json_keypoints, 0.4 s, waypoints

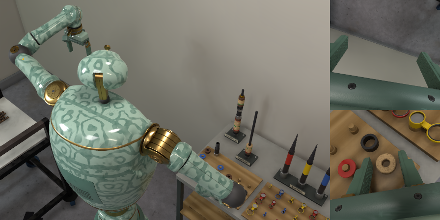R 336 -444 28, 54 -53 -65, -70 -72 1, 41. L 372 459 478, 0 0 -100, 0 100 0, 110. Base. Camera -656 -718 1536, 60 40 -69, 55 -84 -1
{"right": {"points": [270.8, -380.1, 105.7, 357.3, -422.3, 27.8, 314.6, -466.2, 28.2]}, "left": {"points": [372.3, 459.4, 598.4, 372.2, 524.3, 478.4, 372.3, 394.3, 478.5]}, "base": [0.0, 0.0, 0.000]}

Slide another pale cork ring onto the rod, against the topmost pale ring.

{"right": {"points": [270.9, -380.1, 105.3, 350.5, -429.4, 27.5, 321.7, -459.0, 27.7]}, "left": {"points": [372.4, 459.6, 598.3, 372.3, 524.5, 478.2, 372.4, 394.5, 478.3]}, "base": [0.0, -0.1, 0.000]}
